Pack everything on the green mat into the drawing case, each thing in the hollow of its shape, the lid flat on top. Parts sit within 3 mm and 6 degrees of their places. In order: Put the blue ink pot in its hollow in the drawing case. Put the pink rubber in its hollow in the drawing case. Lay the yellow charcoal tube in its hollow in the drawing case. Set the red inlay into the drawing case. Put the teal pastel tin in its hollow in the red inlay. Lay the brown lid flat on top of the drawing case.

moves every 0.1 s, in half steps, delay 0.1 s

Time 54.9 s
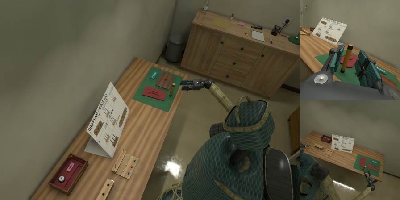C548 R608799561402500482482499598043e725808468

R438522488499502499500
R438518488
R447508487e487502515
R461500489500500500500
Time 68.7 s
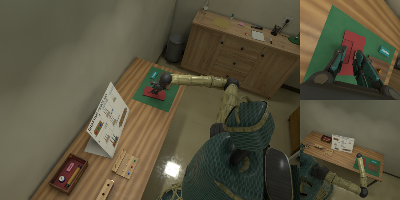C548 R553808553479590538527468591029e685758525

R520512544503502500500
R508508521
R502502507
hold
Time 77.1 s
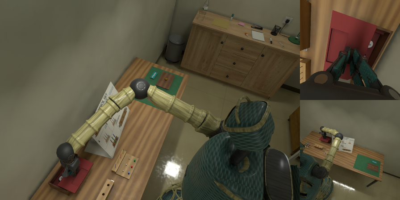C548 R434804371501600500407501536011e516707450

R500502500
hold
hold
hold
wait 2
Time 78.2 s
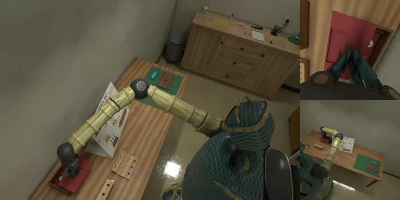C548 R434804371501600500407501536011e516707450

R456500520501500496500
R447504523502500494500
R452508521504500496500
R470510513503500497500
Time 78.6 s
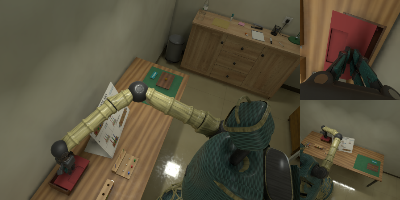C548 R425805375505600501407504536011e513713445

R489514503
R493510499
R493504496
R496502496500500506500
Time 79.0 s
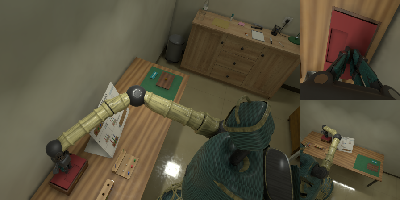C548 R422807376506600502407505536011e512716442

R500508497499500510500
R501518501498502509500
R501528501498500506500
R501530501
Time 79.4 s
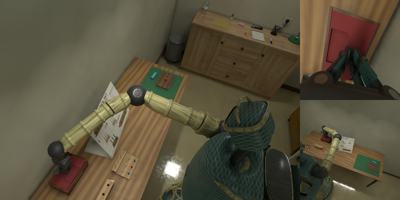C548 R422810376500600501407500536011e512716445

R503524500
R503512500
hold
hold
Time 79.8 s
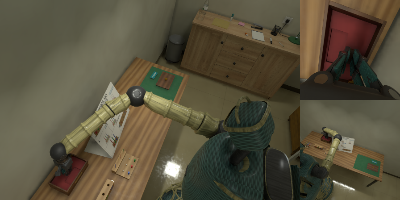C548 R422814376500600501407499536011e512717445

hold
R500500500500500500512
hold
hold
hold
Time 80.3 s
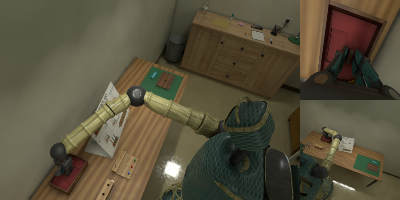C548 R422814376500600501407499536024e512718445

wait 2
R503474500
R510448501500502500503
R539436505500504503500
R571440507499506504504
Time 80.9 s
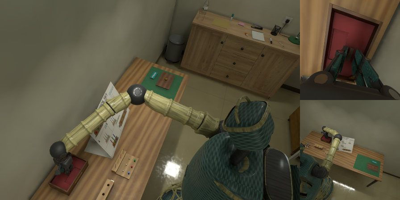C548 R424807376499600501407499537026e515710449

R589448515498510506500
R599456518496512507503
R600464523498512509500e558430568
R601468525496514510504
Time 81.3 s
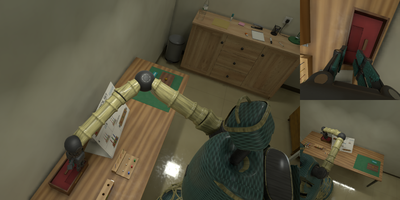C548 R444797380493600500410494544031e526695464

R600472533495516512500
R597474538495516514503
R593480548495516517500
R587482559495516517504
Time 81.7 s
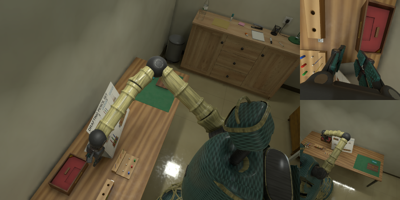C548 R465791387481598498417485554038e542682479

R579488571497518516500
R570494581498518514503
R559500590499518513500
R549502595499518513505e584506575
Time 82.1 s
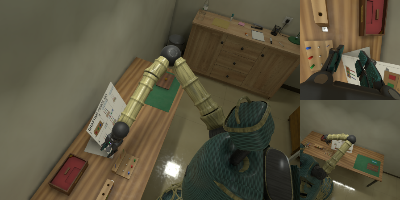C548 R482789404468595500428476565045e561676495

R541506598499520510500
R537510603502522507504
R531510603502522504500
R530510602501522501504
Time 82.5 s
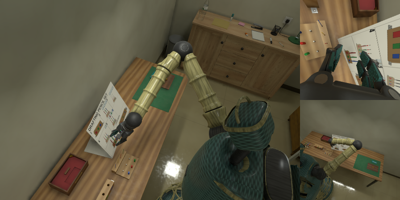C548 R491790426461592505441471575055e579680510

R531512603501522499500e577526552
R529512606501522499504
R530514605503522500500
R531514603503522500505
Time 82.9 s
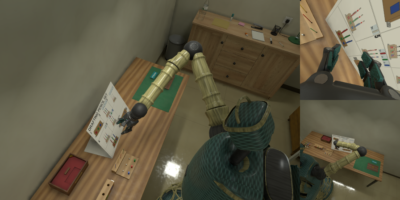C548 R498793449462592511454471584063e597686521

R531510603501522499500
R533510604500522500504e585536533
R533512604501522501500e583544531
R534512603503524500504e578544527
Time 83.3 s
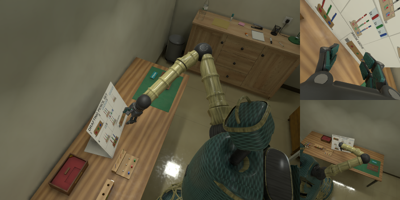C548 R506795472464592517469471590073e617695529

R534512603503524500500
R534512603503522500505
R534512603501522501500
R534512603501522501504
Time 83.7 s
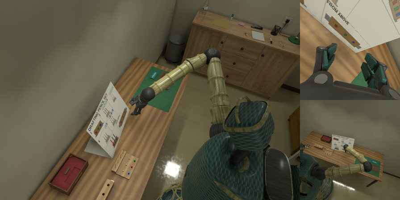C548 R514798495467591523485471594082e635705533

R534512603501522501500
R534510603501522501504
R534512603503520500500
R534512603501520499503
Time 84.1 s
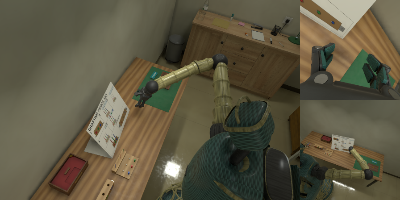C548 R521801517469591528500471596091e651717535

R533512604500520500500
R534514606501520501504
R534512606503520503500
R533512604503518503503
